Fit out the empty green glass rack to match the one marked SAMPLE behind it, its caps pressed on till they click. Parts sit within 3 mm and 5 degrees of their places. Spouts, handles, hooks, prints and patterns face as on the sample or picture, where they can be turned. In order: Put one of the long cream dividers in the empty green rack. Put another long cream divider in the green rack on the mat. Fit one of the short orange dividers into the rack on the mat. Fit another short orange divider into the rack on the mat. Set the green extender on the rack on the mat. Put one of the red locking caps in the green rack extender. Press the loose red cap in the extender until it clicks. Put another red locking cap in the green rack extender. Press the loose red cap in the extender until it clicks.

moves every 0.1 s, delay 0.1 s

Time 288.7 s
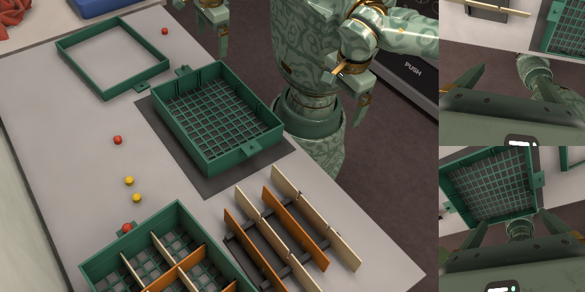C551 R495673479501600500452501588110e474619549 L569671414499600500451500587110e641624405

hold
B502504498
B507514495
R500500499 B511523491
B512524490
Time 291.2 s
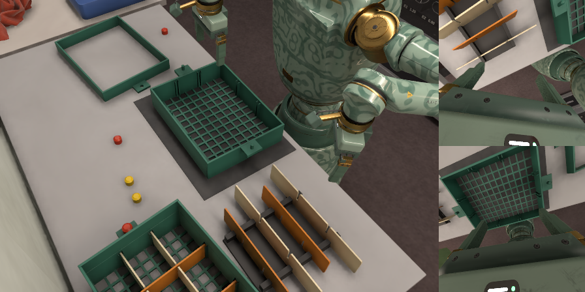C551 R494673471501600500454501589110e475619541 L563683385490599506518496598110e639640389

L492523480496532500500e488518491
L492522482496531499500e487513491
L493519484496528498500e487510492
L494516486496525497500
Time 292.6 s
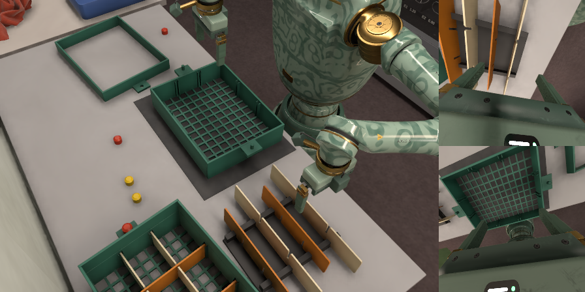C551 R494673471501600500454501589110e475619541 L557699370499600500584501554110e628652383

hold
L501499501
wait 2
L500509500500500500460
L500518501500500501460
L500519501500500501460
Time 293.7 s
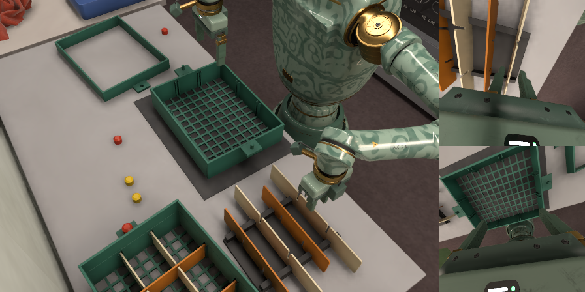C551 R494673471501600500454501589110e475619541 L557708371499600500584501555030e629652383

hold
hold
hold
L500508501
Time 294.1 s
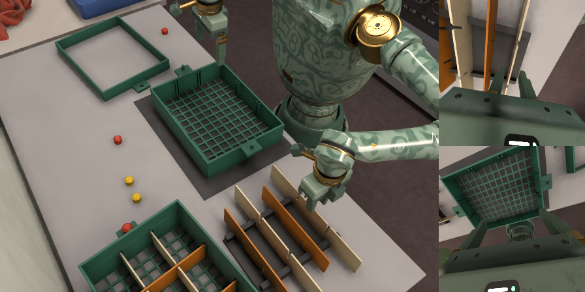C551 R494673471501600500454501589110e475619541 L557709370499600500584501554030e629652383

L500517502
L500520501
L500519500
L500516501
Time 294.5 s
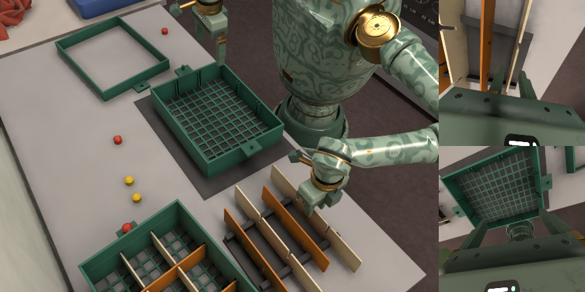C551 R494673471501600500454501589110e475619541 L557717371499600500584501555030e628653383

L500511501
L501505500
hold
hold
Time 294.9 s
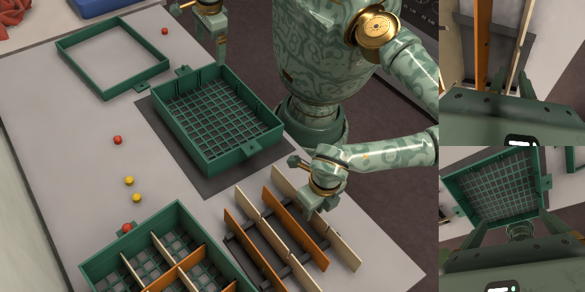C551 R494673471501600500454501589110e475619541 L557721371499600500584501555030e628654383

L500499501500500500470
hold
hold
hold
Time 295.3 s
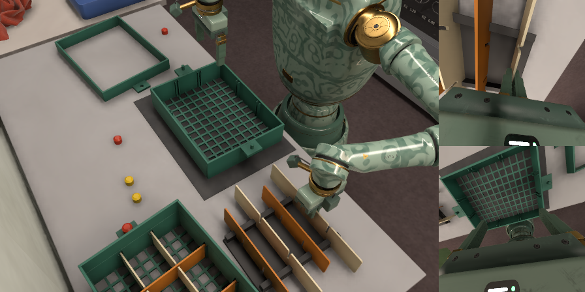C551 R494673471501600500454501589110e475619541 L557721371499600500584501555004e628654383

hold
hold
R493502510500504500460 L500486500
R484506521500509500460 L500471500
R477508531500513500460 L498458504
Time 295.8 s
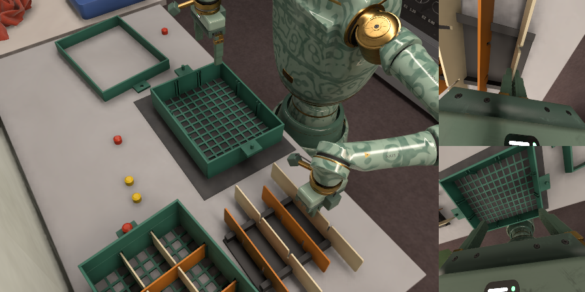C551 R492674474501600500458500591093e475619543 L557717371499600500584501555004e628654383

R473509536500516500460 L495452509
R471510538500517500466 L490454518500500500500
R471511538500517500500 L484461527
R471511538501517500500 L479471536
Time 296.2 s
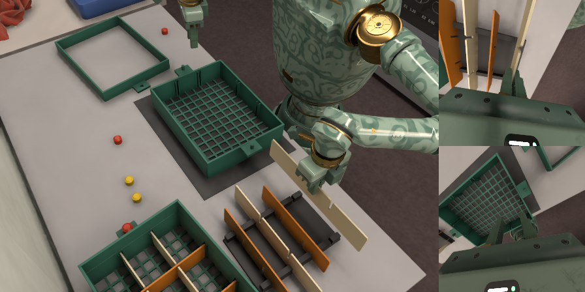C551 R480679490501600499481501598034e470623559 L554697377498600500584502555004e627652382

R471511538501517500500 L476481542
R471510538501517501500 L474491545
R471510538501517501500 L474498546e461504493
R471510538500517500500 L474503546
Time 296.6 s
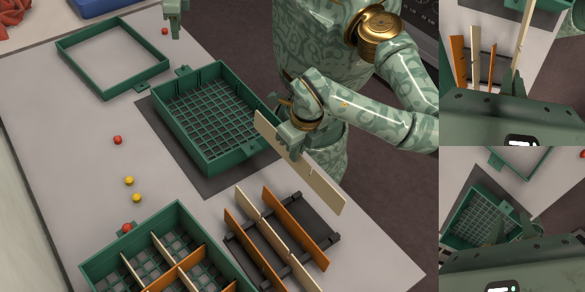C551 R466684506500600500508500600034e470627576 L543691395499600500584501554004e613656379

R471510538500517500500 L475504546
R471511539501517501500 L475505546500501501500
R471510538501517501500 L475505545
R471510538501517500500 L475505546
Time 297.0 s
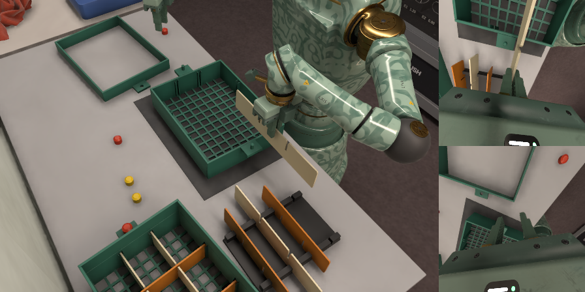C551 R453689523500600500534500594034e473632591 L532693415499600499584502554004e594657378

R471511538501517500500 L474505546
R471510538500517501500 L474505545
R472510538500516501500 L475505545e450504520
R474509536501515501500 L475505546e451505524
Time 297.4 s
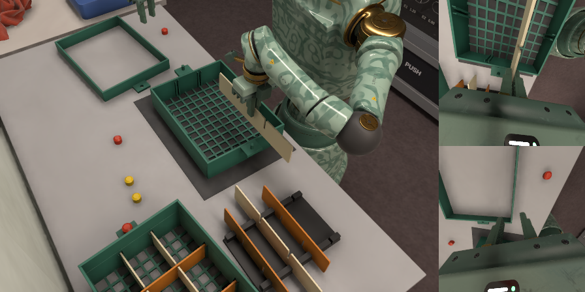C551 R440693540500600499557500582034e476637601 L520695435499600499584501554004e571657383

R476509532501514500500 L474505545e454503527
R480507525500512500500 L475504542e459502529
R486505518500509501500 L478504538e466503528
R494502510 L483503531e474503523
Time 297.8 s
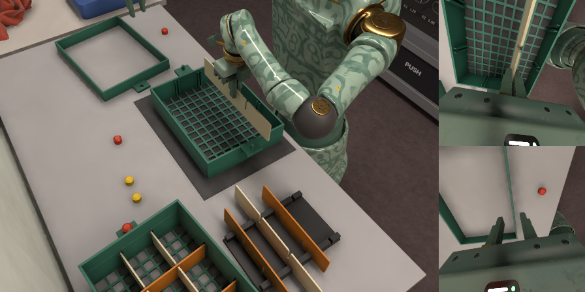C551 R430697553501600499572500569034e479640606 L509698455499600499584501554004e550658394

L488503522
L494504511
L498505503
hold
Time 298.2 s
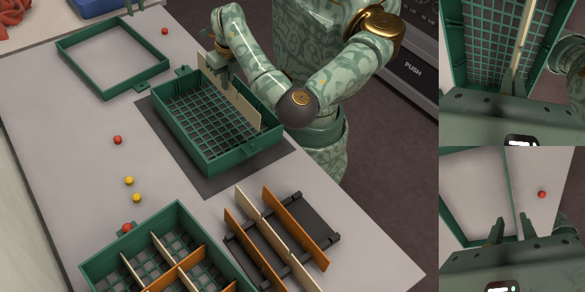C551 R429698554500600500574500568034e479640606 L505699463499600500584501554004e542659402

R500499500
hold
L501500500
hold
hold
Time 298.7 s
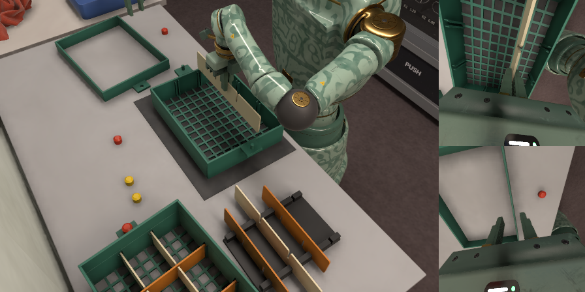C551 R429698554500600500574500568034e479640606 L504700463499600500584501554004e542660402

R501499500
hold
R501499500
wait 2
L501501502500501500500
L501503503501501499500
L501506502
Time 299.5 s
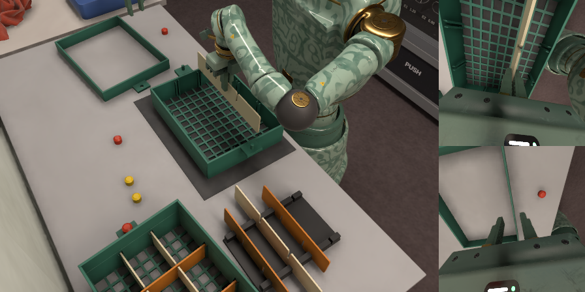C551 R429697554500600500574500568034e479640606 L505701463499600500585501553004e542660402

L501509501
L501511501
L500513500
L500517500
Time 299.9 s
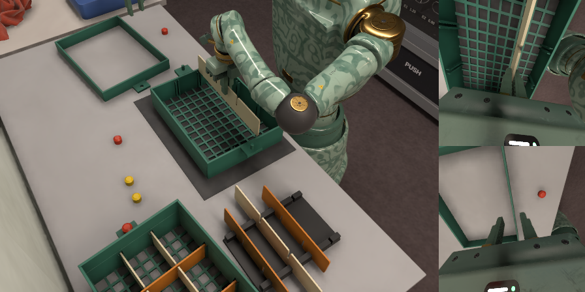C551 R429697554500600500574500568034e479640606 L505705463500600501585500553004e542664403

L501521500e504520503
L501523500e505523503
L501522501
L501518501
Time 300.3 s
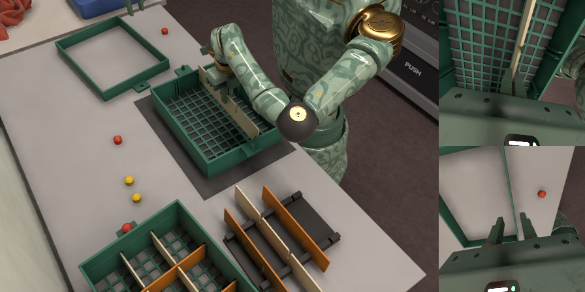C551 R429698554500600500574500568034e479640606 L505715463500600501585500553004e544672404

L501513500
R501499500 L501508500
L500504500
hold
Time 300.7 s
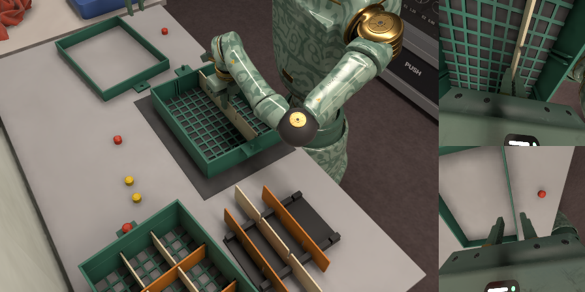C551 R429697554500600500574500568034e479640606 L505720463500600501585500553004e545677404

hold
L501500500
hold
L501500500500500500521
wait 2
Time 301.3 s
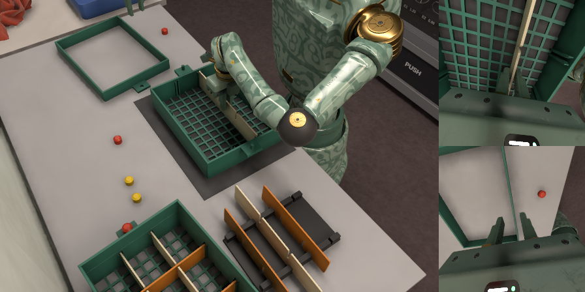C551 R429697554500600500574500568034e479640606 L505721463500600501585500553024e545677404

hold
L500497500
L500486500
L501474498
L504467487e503475488
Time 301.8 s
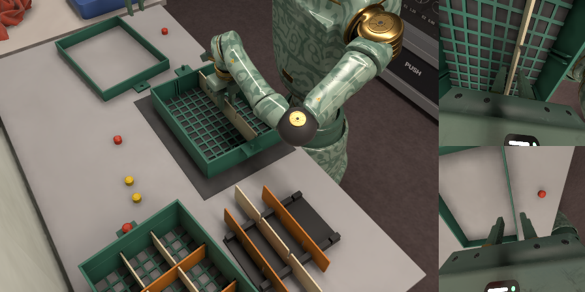C551 R429697554500600500574500568034e479640606 L504718463500600501585500553025e545675404

L507466475500500500506e512476481
L509473463e522481475
L511483455e531489473
L513490451e536495474
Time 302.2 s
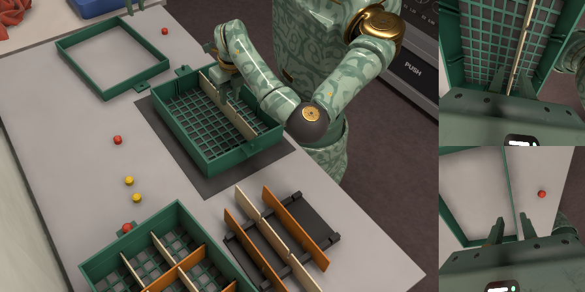C551 R429698554500600500574500568034e479640606 L507705453499600501585500553031e550665396

L513494451e538498476
L513496450499499500500e538500480
L513498450e538501483
L513500451e537502486
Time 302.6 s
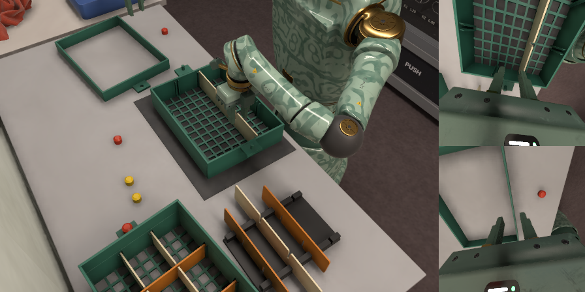C551 R429697554500600500574500568034e479640606 L512701431499600501584501554031e567664385

L512501450e535503489
L512502450e533503492
L513503451e531502494
L513503451e527503496
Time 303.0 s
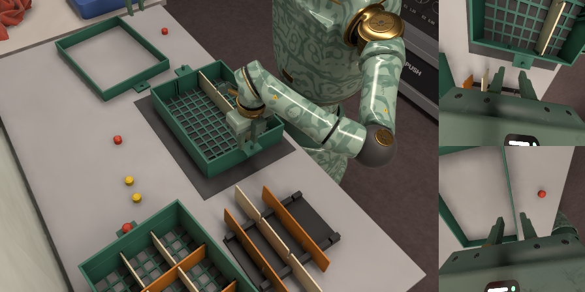C551 R429697554500600500574500568034e479640606 L518702409499600501584501554031e583665380

L513503451
L512504451
L512504451
L513504451499499500500
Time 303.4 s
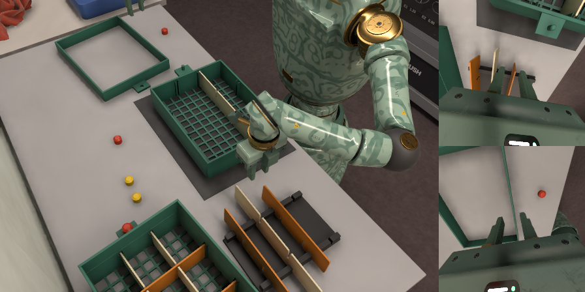C551 R429697554500600500574500568034e479640606 L523704387499600501584501554031e594666379

L513504451
L511504454
L510504459
L508503467
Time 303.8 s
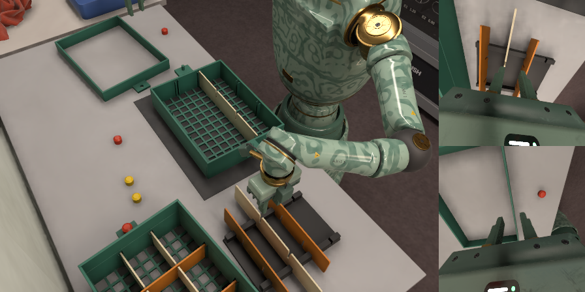C551 R430697554500600500574500568034e479640606 L529705365499600501584501554031e599666379

L506502476
L503504488
L500505497
L499503500
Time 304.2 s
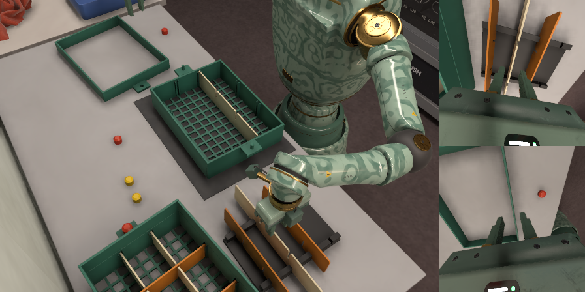C551 R430697554500600500574500568034e479640606 L532707354498600500584501554031e599667379

hold
hold
L501509501
L501519501
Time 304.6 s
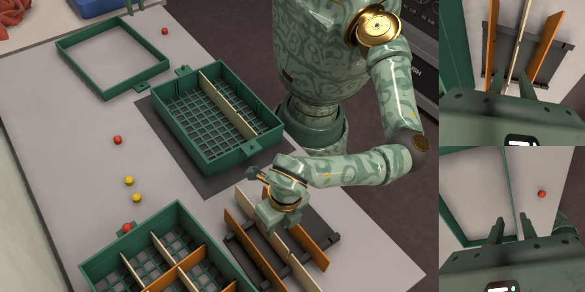C551 R429697554500600500574500568034e479640606 L531708354498600500584501555031e599668379

L501523501
L500523501
L500518501
L501512500
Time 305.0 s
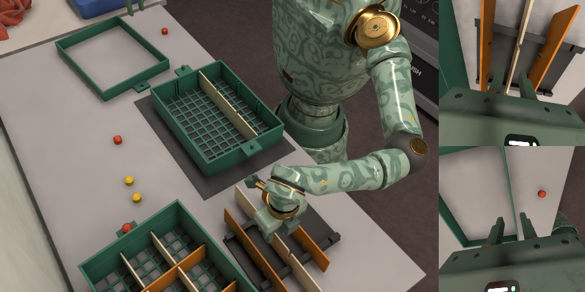C551 R430697554500600500574500568034e479640606 L532718355499600500584501555031e600671380

L501506500
hold
hold
L500499501500500500470
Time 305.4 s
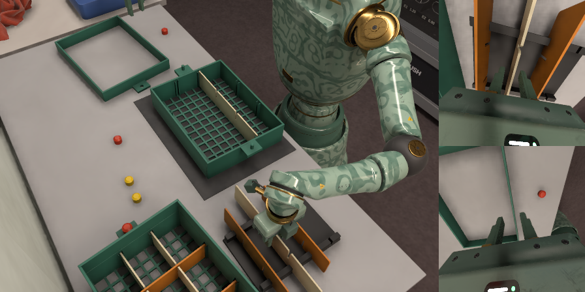C551 R430697554500600500574500568034e479640606 L532721354498600500584501555031e600673380

hold
hold
hold
hold
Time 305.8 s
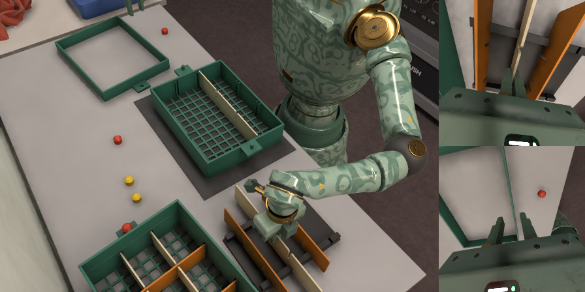C551 R429697554500600500574500568034e479640606 L532721355499600500584501555004e600673380

hold
L500487500
L500473501
L497462508
L493458516
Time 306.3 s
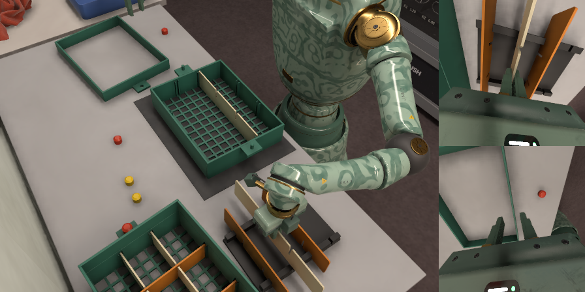C551 R429697554500600500574500568034e479640606 L531713355498600500584501555004e600671379

L488462527
L484471537
L481480542
L480486545
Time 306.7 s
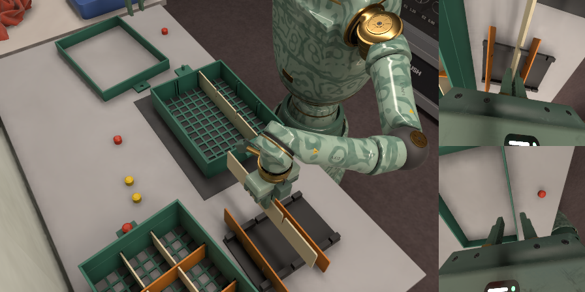C551 R429697554500600500574500568034e479640606 L525699368498600499584502555004e596664378

L480491546
L479495547
L479497547
L479498546e471502506
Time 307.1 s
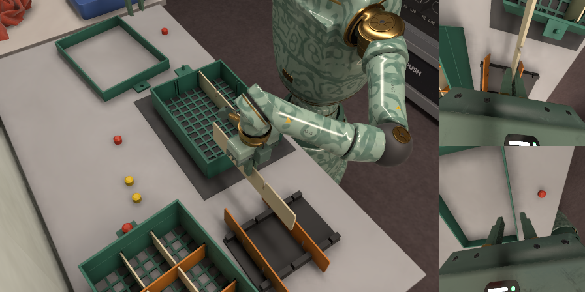C551 R430697554500600500574500568034e479640606 L516696389499600500584501555004e587662379

L479500546
L480502547501501500500
L480502546
L480502546
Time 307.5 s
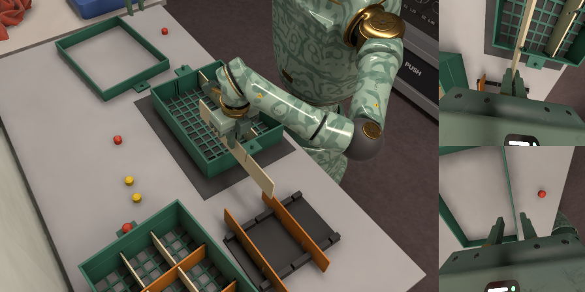C551 R429697554500600500574500568034e479640606 L507696409499600500584500554004e573661382

L479501546
L479502546e465501520
L480502546e465502522
L480502545e466501524
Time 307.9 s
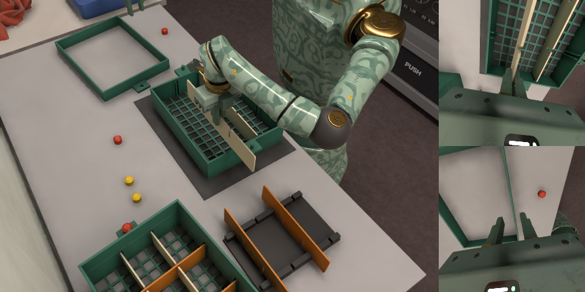C551 R429697554500600500574500568034e479640606 L497697430500600500584500554004e558661390

L481502543500501501500e469500525
L483501539e473500525
L486501531
L490501522
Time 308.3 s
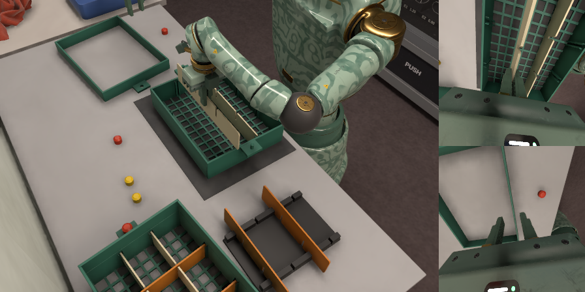C551 R429697554500600500574500568034e479640606 L489698448500600500585500553004e544661401

L495503511
L499504503
hold
L501500500
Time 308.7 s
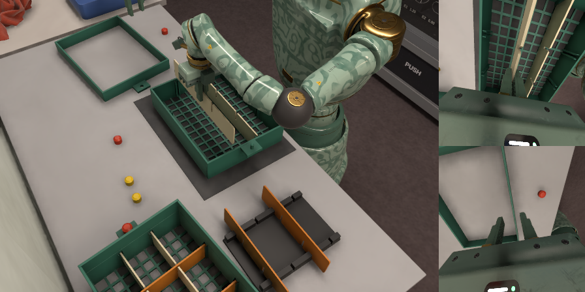C551 R429697554500600500574500568034e479640606 L487700452499600501585500553004e540662405

hold
hold
L501503500
L501506501500500499500
L500508501
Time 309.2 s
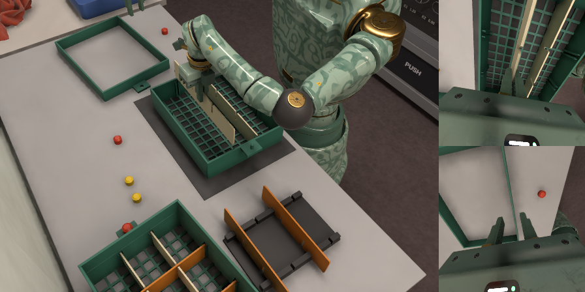C551 R429697554500600500574500568034e479640606 L487701452499600501585500553004e540662405

L500509501
L501511500
L501513500
L501517500
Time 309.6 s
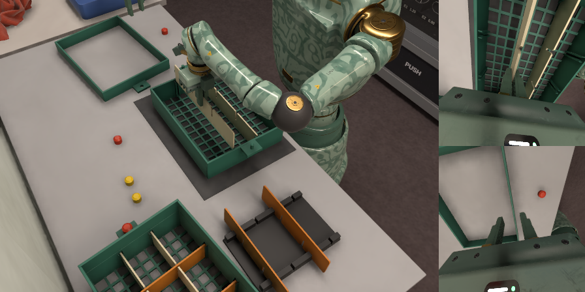C551 R429697554500600500574500568034e479640606 L487706452500600501585500553004e540665406

L501521500
L501523500e504522503
L501522500
L500518501
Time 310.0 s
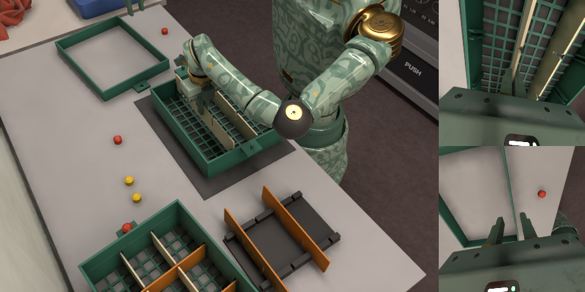C551 R429698554500600500574500568034e479640606 L487716452500600501584499554004e542673406

L500513501
L501508500
L501504500
L501501500
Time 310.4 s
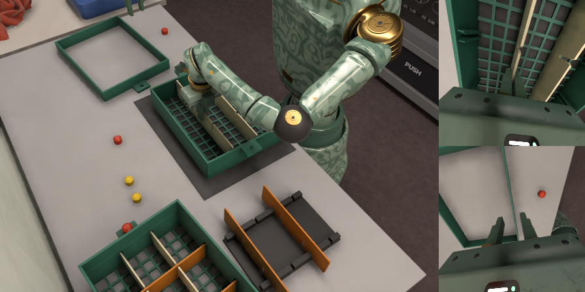C551 R429697554500600500574500568034e479640606 L487721452500600500584500554004e543678408

hold
hold
L501501500500500500521
hold
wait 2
